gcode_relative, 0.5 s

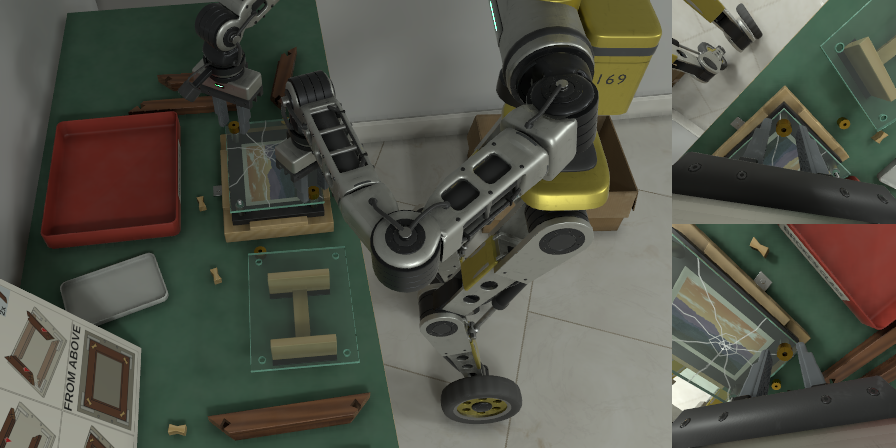R 547 2 937, 0 0 -100, 90 -43 0, 34. L 399 158 938, 0 0 -100, 75 66 0, 34. Base. Camera 359 918 1834, 0 -61 -80, -100 0 0

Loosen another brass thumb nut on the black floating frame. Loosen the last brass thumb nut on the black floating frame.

T1 G91 G1 X0.1 Y0.6 Z-4.4 A0.0 B0.0 C0.3 S0.0
T2 G91 G1 X0.2 Y0.1 Z-5.0 A0.0 B0.2 C1.0 S0.0
